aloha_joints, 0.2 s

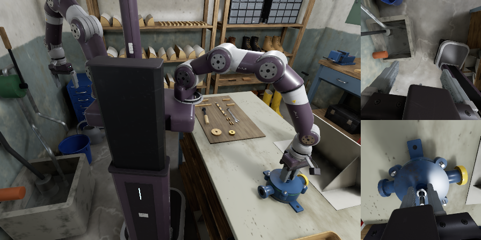R joints 116 56 21 68 -1 34 -138, -152 -616 87, -1 0 -100, 38 -93 0, 29. L joints 60 13 28 102 0 37 -60, 237 498 263, 0 0 -100, 0 -100 0, 94. Torso joints 805. Base. Camera -704 -206 716, 82 6 -56, 8 -100 2
[1.049, 0.229, 0.483, 1.778, 0.000, 0.653, -1.048, 1.00, 2.027, 0.984, 0.374, 1.191, -0.017, 0.587, -2.401, 0.30, 0.805, 0.000, 0.000, 0.000]

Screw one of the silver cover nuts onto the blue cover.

[1.049, 0.229, 0.483, 1.778, 0.000, 0.653, -1.049, 1.00, 2.026, 0.938, 0.372, 1.219, -0.017, 0.607, -2.400, 0.30, 0.805, 0.000, 0.000, 0.000]
